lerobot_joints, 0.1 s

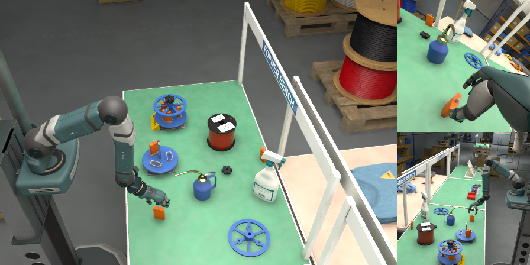R joints 6 54 133 -45 13, 469 -23 981, 4 13 -99, 96 -29 0, 40, tips 15 10 124, 15 85 125, 6 44 74. Torso joints 889. Base. Camera 571 -1063 2420, 5 72 -70, 100 -7 0
{"j1.pos": 6.3, "j2.pos": 54.1, "j3.pos": 133.1, "j4.pos": -45.0, "j5.pos": 13.2, "grip.pos": 41, "thumb_x.pos": 14.6, "thumb_y.pos": 9.5, "thumb_z.pos": 124.4, "index_x.pos": 14.8, "index_y.pos": 84.6, "index_z.pos": 125.4, "middle_x.pos": 6.2, "middle_y.pos": 43.5, "middle_z.pos": 74.3, "t1.pos": 889.3, "forward.pos": 0.0, "left.pos": 0.0, "turn_left.pos": 0.0}

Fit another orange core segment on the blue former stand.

{"j1.pos": 6.7, "j2.pos": 54.8, "j3.pos": 132.9, "j4.pos": -45.5, "j5.pos": 12.8, "grip.pos": 42, "thumb_x.pos": 14.7, "thumb_y.pos": 9.2, "thumb_z.pos": 124.4, "index_x.pos": 14.8, "index_y.pos": 84.8, "index_z.pos": 125.4, "middle_x.pos": 6.2, "middle_y.pos": 43.7, "middle_z.pos": 73.7, "t1.pos": 889.3, "forward.pos": 0.0, "left.pos": 0.0, "turn_left.pos": 0.0}
